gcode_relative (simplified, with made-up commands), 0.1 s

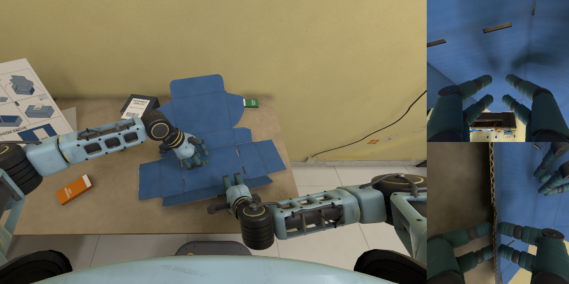R 324 -58 30, 63 14 -77, 75 16 64, 5, tips 19 -14 109, 19 7 110, -19 7 110, -19 -9 110. L 430 41 39, 0 -50 -86, 100 -1 1, 20, tips 18 19 132, 19 -16 127, -19 -15 129, -19 15 129. Base. Head 0 56. Camera 124 0 600, 56 0 -83, 0 -100 0

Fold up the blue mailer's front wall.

T1 G91 G1 X-4.4 Y3.3 Z0.0 A0.0 B0.1 C-1.3 S0.0
T1 M100 (thumb) 0.0 4.0 -3.0
T1 M100 (index) 0.0 -6.8 -5.6
T1 M100 (middle) 0.0 -6.7 -4.5
T1 M100 (ring) 0.0 6.0 -5.4
T2 G91 G1 X0.1 Y-1.4 Z-0.3 A-0.7 B0.0 C0.5 S0.0
T2 M100 (thumb) 0.2 -11.2 -6.5
T2 M100 (index) 0.0 14.3 -9.7
T2 M100 (middle) 0.0 14.9 -10.3
T2 M100 (ring) 0.0 -14.9 -10.3
